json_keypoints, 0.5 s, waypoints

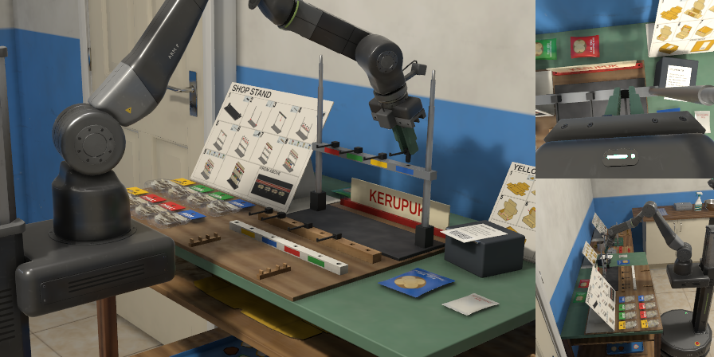R 705 -212 228, 45 1 -89, 1 -100 0, 14. Base. Camera -607 -1383 617, 60 76 -26, 78 -62 1
{"arm": {"points": [650.8, -213.1, 334.5, 705.1, -195.3, 227.6, 705.5, -229.3, 227.6]}, "base": [0.0, 0.0, 0.000]}

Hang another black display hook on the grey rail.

{"arm": {"points": [651.7, -212.9, 325.3, 705.5, -202.9, 218.1, 705.7, -222.9, 218.2]}, "base": [0.0, 0.1, 0.000]}
